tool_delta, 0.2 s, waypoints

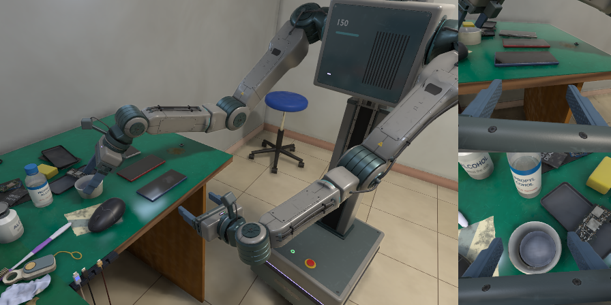R -365 489 625, -59 76 -26, -41 0 91, 86. L -55 507 564, -64 17 75, 76 0 65, 86. Camera 533, 3 52 85, 100 -5 0

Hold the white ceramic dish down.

R491500513500500500500 L500500500
